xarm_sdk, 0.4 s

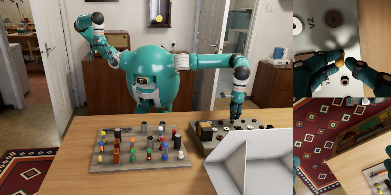R 301 -219 314, 0 0 -100, 0 100 0, 126, tips 0 -75 146, 12 74 147, -12 74 147. L 325 559 90, -1 0 -100, -97 -24 1, 7, tips 0 13 145, 12 -11 147, -12 -12 147. Base. Camera 1334 443 610, -86 -31 -41, -34 94 0
right.set_servo_cartesian([301.1, -218.7, 314.3, 180.0, 0.1, 180.0])
right.set_gripper_position(850)
right.move_thumb(0.0, -74.9, 145.6)
right.move_index(11.5, 73.6, 146.7)
right.move_middle(-11.5, 73.6, 146.7)
left.set_servo_cartesian([325.3, 559.1, 89.7, 179.7, 0.0, -76.1])
left.set_gripper_position(47)
left.move_thumb(0.0, 12.6, 145.4)
left.move_index(11.5, -11.3, 146.8)
left.move_middle(-11.5, -11.5, 147.0)
base.move(0.0, 0.0, 0.0)

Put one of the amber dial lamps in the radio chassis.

right.set_servo_cartesian([301.0, -218.5, 314.4, 180.0, 0.1, 180.0])
left.set_servo_cartesian([326.1, 557.8, 89.6, 179.8, 0.2, -34.1])
left.set_gripper_position(124)
left.move_thumb(0.0, 16.7, 145.4)
left.move_index(11.5, -18.2, 146.8)
left.move_middle(-11.5, -18.0, 147.0)
